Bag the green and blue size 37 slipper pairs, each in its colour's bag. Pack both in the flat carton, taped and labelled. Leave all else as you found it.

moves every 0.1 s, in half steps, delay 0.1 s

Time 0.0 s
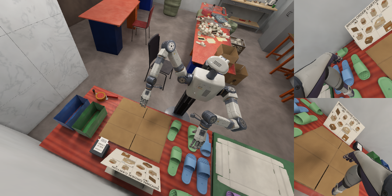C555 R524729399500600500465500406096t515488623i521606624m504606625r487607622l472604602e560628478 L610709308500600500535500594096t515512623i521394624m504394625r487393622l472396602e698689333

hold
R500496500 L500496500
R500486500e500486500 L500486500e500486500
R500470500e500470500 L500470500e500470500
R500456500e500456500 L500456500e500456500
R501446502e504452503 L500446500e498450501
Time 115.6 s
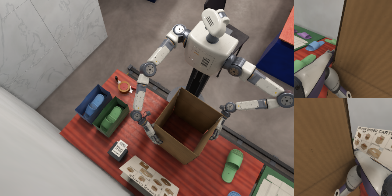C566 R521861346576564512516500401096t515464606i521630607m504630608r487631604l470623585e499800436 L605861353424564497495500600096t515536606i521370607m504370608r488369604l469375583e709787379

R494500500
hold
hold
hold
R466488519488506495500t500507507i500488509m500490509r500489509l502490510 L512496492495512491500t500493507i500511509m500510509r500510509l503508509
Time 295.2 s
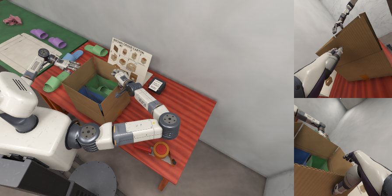C554 R457716442465582546451442565096t515488623i521605625m504606626r487606622l472603603e532673340 L368739475537593493409538518030t556396575i527357597m504347602r483358601l460376584e312712409

R486500508 L515498490m501499500
hold
L504500499
Rt503503501
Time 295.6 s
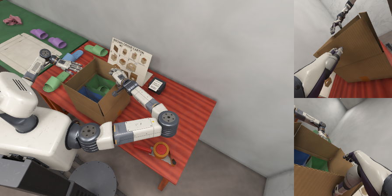C554 R454715443466582546451443566096t513486622i521605625m504606626r487606622l472603603e532675341 L370739474535593493408536518030t556396575i527357597m504347603r483358601l460377585e312713408

hold
R498500501498500501500t503504502 L506500498
R491502505t503505502 L511500494m501499498e496498501
R480504513t504505502 L521500488501502502500
R465510523499500498500 L532504480502502506500
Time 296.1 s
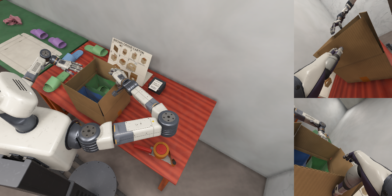C554 R453716444466582546451443566096t513486622i521605625m504606626r487606622l472603603e531677343 L371739473535593493408536518029t556396575i527357597m504348603r483358601l460377585e311713408

R454516532495500497500t504505502 L543510474502502509500m502498498
R449526535489500493500t505506502 L548516470502502509500m502497497
R447538537485500491500t505507502 L549524472502502509500m503497497
R447548537482502486500 L545530472503502510500
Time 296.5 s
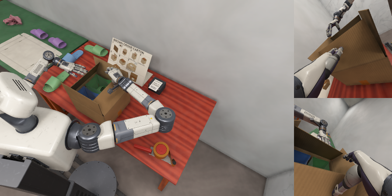C554 R445719449469586541448448568096t514485622i521605625m504606626r487606622l472603603e527682354 L379741468531595494407532518029t556396575i527357597m503347603r483358601l460377585e312717406

R450556537478502485500t505508503e458508582 L540536476501502512500m503498498
R453562534475500481500 L534540478501502512500m503498498
R461568531471500480500t506508502 L531546481501502512500
R467574526470502478500 L523548484503502510500
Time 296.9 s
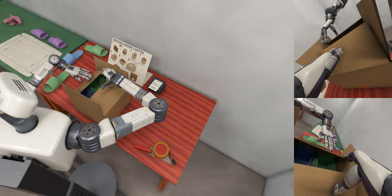C554 R436730455479594527443466575096t514487623i521605625m504606626r487606622l472603603e518682370 L385747464525597495405526518030t556396575i527357597m504345601r483358601l460377585e314720404

R472576522469502476500t505508502 L520550487503502510500m503499499
R478574517469500476500 L514548492503502510500
R486562511471500480500t504505501 L508542494502502509500i500501501r500499498
R492538506t503503501 L503526498i500501502r500498497
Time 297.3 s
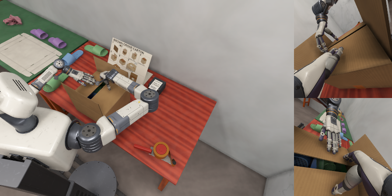C554 R432744458495600506440492580096t516489623i521605625m504606625r487606622l472603603e507682382 L388756462520598496404521519032t556396575i526357596m506343598r483357600l460377585e316722403

Li500500501m499501501r500498497
Rm500501500 Li500499500m498501501r500497496
Lr500497495
Rt502504501 Lm499502502r500497495
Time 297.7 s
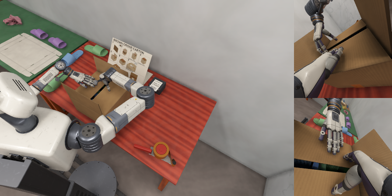C554 R432747458498600502440498580096t517488623i521605625m504606625r487606622l472603603e506682384 L389758462519598496404520519031t556396575i526356597m505345600r482357600l460377585e316723403

Lr501497495
Rt501504500 Lr501498495
Lr501498494
Lm499502502r500499497
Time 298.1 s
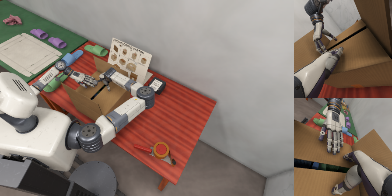C554 R432747458498600502440498580096t516490623i521605625m504606625r487606622l472603603e506682383 L389758462519598496404519520031t556396575i526356597m505345600r483355596l460377585e316723403

Rt501503501 Lr499500500
R500506500499500498500t500500501 L497502502r499501503
Rt499499500i500499500m500499500 L469494509500500500500m499502503r500502504
Rt499504501i500497501m500497500 L428480519499502496500r500500501
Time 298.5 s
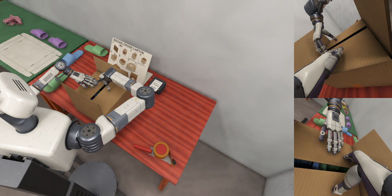C554 R431746458499600501440498580096t516490623i521604625m504606625r487606622l472603603e506682384 L387758462519598496404519520030t556396575i526356597m504346601r482355597l460377585e315722403

Rt499509502i500495502m500496501 L397470525498502494500m500502503
Rm500496501 L389466527498502494500m501500500
Rt499508502i500499500m500497501 L390466526498502494500m501499499
Rt500505501i500502499m500498500 L393468526498504494500
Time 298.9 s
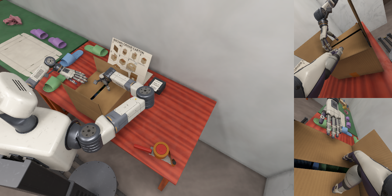C554 R431746458499600502440498580095t515492624i521599626m504606625r487606622l472603603e506682384 L366751467523597495405524521030t556396575i526356597m504347603r482355597l460377585e306718403

Rt500501501i500504499m500499500 L397466515505506491500e452470494
Rt500500501 L405464496514510486500
Rt500499500i500503499 L426464474523514484500
Rt500499499m500501500 L446468461529516482500
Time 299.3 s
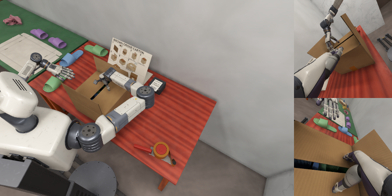C554 R431746458499600502440498580096t515492624i521603625m504605625r487606622l472603603e506682384 L348744467531595502409530529030t556396575i526356597m505346602r482355597l460377585e296714399

Rt500498499 L464472454532516482500
Ri500503499 L468474454532516482500
R503508500 L468474454531516481500
Rt500498500i500504499 L468476454531516481500
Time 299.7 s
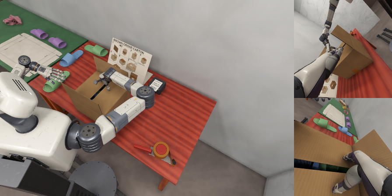C554 R431746458499600502440498580096t515491623i521602626m504605625r487606622l472603603e506682384 L342738458544588518417532546030t556396575i526356597m505346602r482355597l460377585e285717387

L474476451531516481500
L484476451532516482500
L513480449529512485500
L549488449523510487500
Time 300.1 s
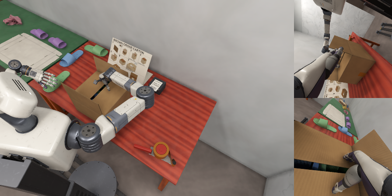C554 R431746459499600502440498580096t515491624i521605625m504605625r487606622l472603603e506682384 L339733449556577532426529560030t556396575i526356597m505346602r482355597l460377585e278719376

L574494449520506490500e499524463
L584494451518506491500e504524469
L585494453517504492500
L585496453514504492500
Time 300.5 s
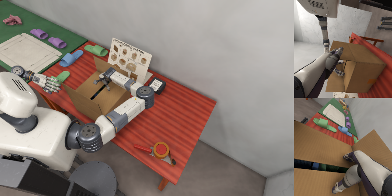C554 R431746458499600502440498580096t515491624i521605625m504606625r487606622l472603603e506682384 L355731439562568539430525567030t556396575i526356597m505346602r482355597l460377585e279724369

L585496459515504490500
L584496464518504491500
L577498498517504492500
L563504542513502494500
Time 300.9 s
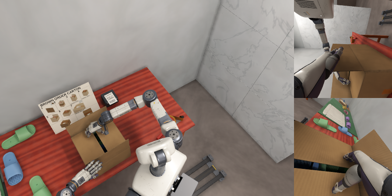C556 R408876420498600500402498480096t515491624i521605625m504606625r487606622l472603603e508812456 L406860355488560579407521470030t556396575i526356597m505346602r482355597l460377585e428861248

L457514577498498504500
L452526570481492493500r500501501
L463534553470488485500
L474540539467486481500
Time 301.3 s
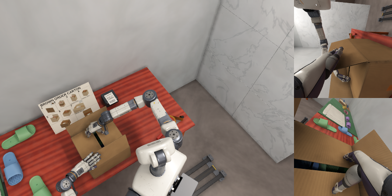C556 R408876420498600500402498480096t515490624i521605625m504606625r487606622l472603603e508812456 L398864368488567574409522465030t556396575i526356597m505346602r482351592l460377585e421861262

L485542526466486479500m500499499
L489546517464484478500m500499499l501500500
Ri500501500 L494548513464484478500r501505507
L496550509466484479500m499501501r502506507l503500500
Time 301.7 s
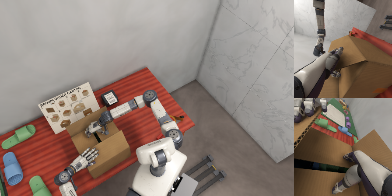C556 R409877420498600500402498480096t515490624i521605624m504606625r487606622l472603603e508812456 L396871371494582557416527453032t556396575i526356597m505344599r481350591l457377584e417859269

R503476513498506499500 L501556503467486477500r502507508
R509432527498512499500t500503501i500497501m500493501r500494500l500496502 L504560496467486477500m499502501r503508509
R511394537500518500500t500512503i500488502m500491501r500487500l500492504e526442515 L508566488468488475500r503510512l505501502
R513384531502522501500t500525504i499482502m500488500 L511560487470488474500m500503503r503509510l504501502
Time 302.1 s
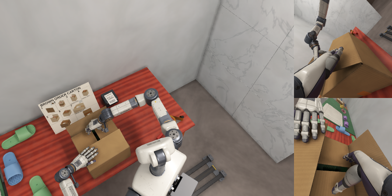C556 R410866424498600499401498487093t515493625i521600626m504601626r487600622l472598606e511807457 L397882371506592540426531440031t556396575i526356597m504345599r481354595l460377585e416859272

R511392523501530503500t500505500i500497500m500496500r500497499l500495502 L511562487470486474500m501503503r503507508l500500501
R510410516500536504500t500503498i500500497m500496499r500496499l500497501 L510560489470486474500m501502503r503507508
R506424510501540507500t500497498i501501498m500495500r500496500 L506548492478490482500m501501501
R505428507503542508500t500498499i500500499m500495500 L504528493487496491500i500503503l499499499
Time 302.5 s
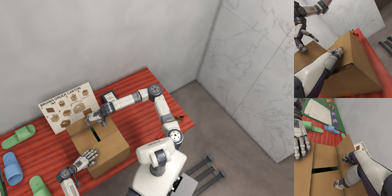C556 R412847428495600500401495510075t515503625i521592626m504594625r487592621l473589609e515798459 L400892369519595526437532429031t556396575i527356596m505345600r483356598l461377585e417861275

R504436506501540507500t499500500i500499500m500499500 Li500503503m500502503r501506506l499499498
R501442512501540507500t500515500i500492501m500496500e494464495 Li499503502r500506506
R490460524502542505500t500500499i500501500m500499500e487470494 L499512497i500501501
R477480538504542506500t501512500i500494500m500495500 Li500501501m500504504l500499499
